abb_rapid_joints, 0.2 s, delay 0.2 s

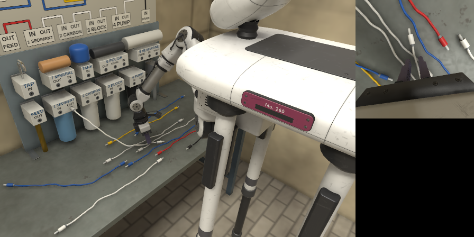R joints 38 123 -138 117 109 -49 172, 635 -58 36, -12 -19 -98, -88 47 2, 20. Torso joints 620. Base. Camera -154 637 855, 54 -63 -55, -74 -67 3
MoveAbsJ [38.4,123.5,-138.1,117.4,108.7,-49.0,172.2], vmax, fine, tool0;
g_MoveTo 20.5;
Set_torso [619.6];
Set_base [0.0,0.0,0.0];

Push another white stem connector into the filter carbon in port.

MoveAbsJ [34.1,123.7,-143.6,116.8,109.5,-44.0,172.8], vmax, fine, tool0;
g_MoveTo 19.9;
Set_base [0.0,-0.1,0.0];
